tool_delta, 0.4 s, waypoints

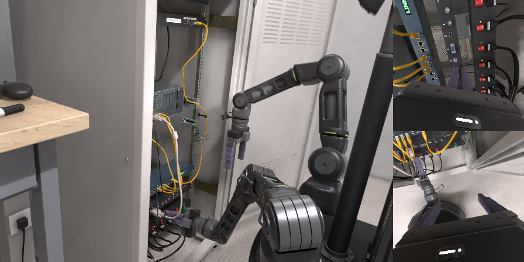R 204 531 1199, 0 100 0, 54 0 84, 110. L -63 779 1148, -86 8 50, -13 92 -38, 7. Camera 1111, 3 33 95, 100 -8 0

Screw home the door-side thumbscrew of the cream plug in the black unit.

R500501500500500500500 L499503500499500526493
